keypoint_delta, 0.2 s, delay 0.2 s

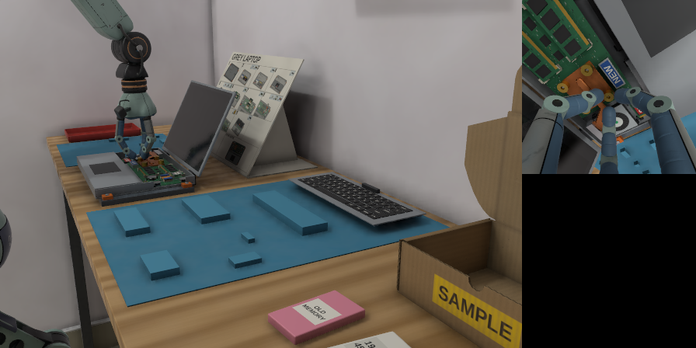R -303 302 1233, 0 100 0, -77 0 64, 17, tips 0 -16 147, 14 8 146, -15 9 147. Base. Camera 345, 0 28 96, 100 2 0

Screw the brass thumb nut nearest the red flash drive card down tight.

R500503499511500534488499466t500500500i500500500m501500500 B500500500
